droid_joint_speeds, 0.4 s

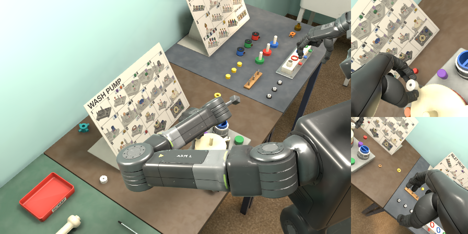R joints 60 65 -39 117 85 -79 6, 421 -250 1143, 0 0 -100, 76 65 0, 62, tips 15 9 124, 24 85 126, 6 85 125, -10 40 66, -22 39 60. L joints 61 51 -82 123 30 -86 89, 425 193 950, 0 0 -100, -97 -25 0, 21, tips 15 -25 124, 24 -59 126, 6 -62 125, -10 -40 66, -22 -39 59. Torso joints 390. Base. Camera -332 608 1927, 63 -28 -72, -41 -91 1

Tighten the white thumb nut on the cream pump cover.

[0.00, 0.00, 0.00, 0.00, 0.00, 0.00, 0.00, 0.36, 0.000, 0.000, 0.000, 0.000, 0.000, 0.000, 0.000, 0.000, 0.000, 0.000, 0.000, 0.000, 0.000, 0.000, 0.000, 0.40, 0.43, -0.40, -0.21, 0.86, 1.55, -2.00, 0.97, 0.003, -0.033, -0.008, -0.002, 0.007, -0.007, 0.000, 0.019, -0.005, 0.000, -0.001, -0.006, 0.002, 0.000, -0.005, -0.001, 0.000, 0.000, 0.000]
